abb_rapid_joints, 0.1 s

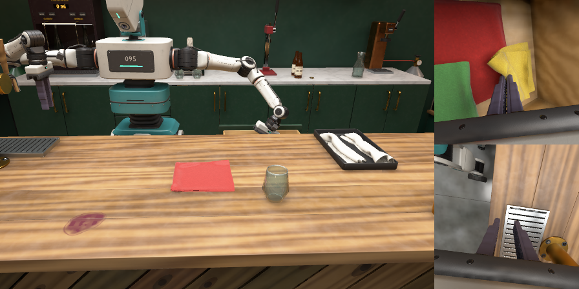R joints 98 72 -75 126 106 -107 -38, 336 -305 1081, 0 0 -100, 100 7 0, 30. L joints 107 118 -142 75 118 -74 -49, 105 553 768, 4 -52 -85, 4 -85 53, 3. Torso joints 401. Base. Camera 1569 420 1463, -91 -2 -40, -3 100 1
T_ROB_R: MoveAbsJ [97.9,72.2,-74.5,125.7,105.8,-107.2,-37.7], vmax, fine, tool0;
T_ROB_R: g_MoveTo 29.9;
T_ROB_L: MoveAbsJ [106.7,117.9,-142.2,75.0,118.4,-73.6,-49.3], vmax, fine, tool0;
T_ROB_L: g_MoveTo 3.2;
Set_torso [401.3];
Set_base [0.0,0.0,0.0];

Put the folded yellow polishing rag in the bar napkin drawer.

T_ROB_L: MoveAbsJ [108.5,117.0,-144.3,72.3,119.3,-74.1,-49.8], vmax, fine, tool0;
T_ROB_L: g_MoveTo 1.9;
Set_base [-0.1,0.0,0.0];
